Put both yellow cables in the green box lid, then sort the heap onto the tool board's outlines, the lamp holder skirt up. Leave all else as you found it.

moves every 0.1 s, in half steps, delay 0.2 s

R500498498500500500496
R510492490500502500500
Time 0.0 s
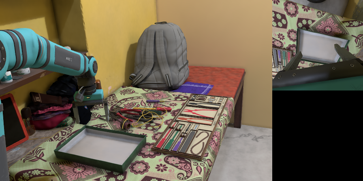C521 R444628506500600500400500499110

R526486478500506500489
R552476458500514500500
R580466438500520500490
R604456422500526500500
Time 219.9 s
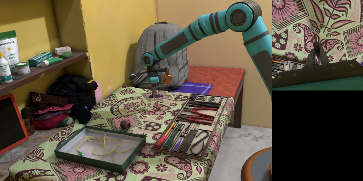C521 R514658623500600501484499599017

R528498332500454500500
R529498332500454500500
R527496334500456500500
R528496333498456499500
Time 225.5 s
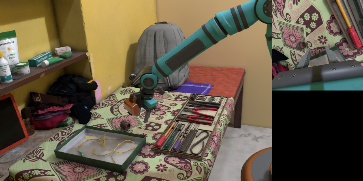C521 R492655559477595519570530436053

R462496537529418490500
R462498538529420487505
R463496538530420487500
R461496538530420487500
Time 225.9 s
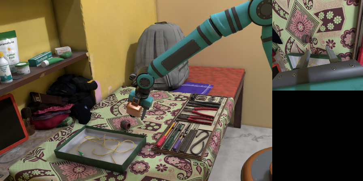C521 R486655564473594522591532474053

R463496537532420487500
R462496536534420485504
R463496536534422485500
R463498537535422485500
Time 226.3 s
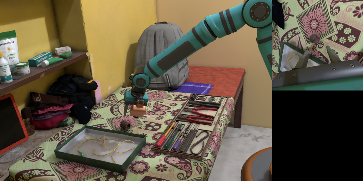C521 R479655571469592525593524528062

R464508535534426486500
R467522531529434488500
R478536520522454492500
R489544511513474496500
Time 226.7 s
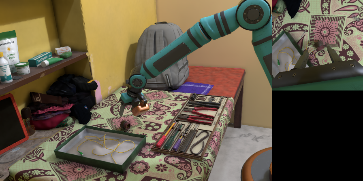C521 R473655577466590528576509564062

R495534504
hold
hold
hold
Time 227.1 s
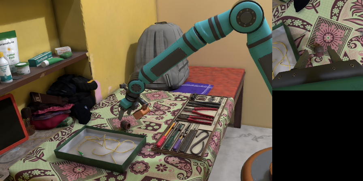C521 R470663579463588529561500579062

hold
R502512499500502500497
R502528499500504500496
R502546499
R502554499500504500500
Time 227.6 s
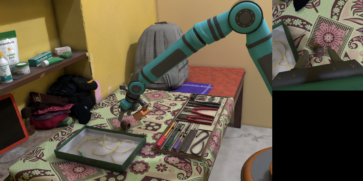C521 R470663579463588529561500579059

R502550499
R502540499
R502524499
hold
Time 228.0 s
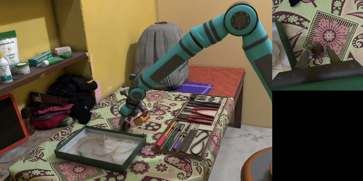C521 R470672579464588530563500578058

hold
R503498500
R503498500501500502496
hold
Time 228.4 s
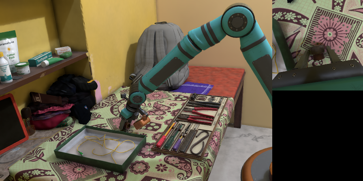C521 R470675579464588530563500578058

R502496499500500500496
hold
R502496499500500500496
hold
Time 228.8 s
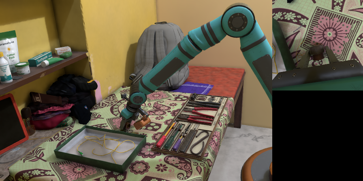C521 R470675580464588530563500578050

R502496499500500500496
R502496499
R502496499500500500496
hold
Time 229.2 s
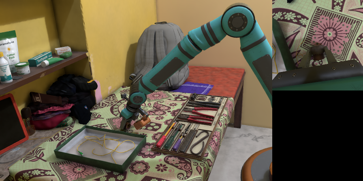C521 R470675579464588530563500578044

R502488499
R502474499
R502454499
R502434499
R502430499
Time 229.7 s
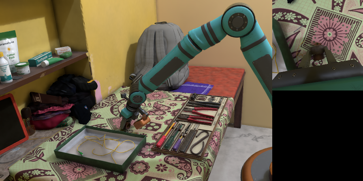C521 R470674579464588530563500578044

R502436499
R500454500
hold
hold
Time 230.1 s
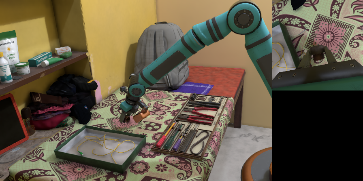C521 R470664579464588530563500578044

R502494499
hold
hold
R502476499
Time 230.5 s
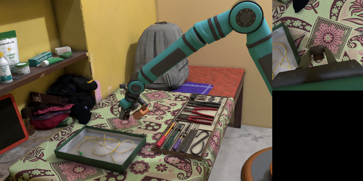C521 R470661579464588530563500578044

R508458504498504501500
R540454524489516496500
R579464546478532492500
R614482568466546487500
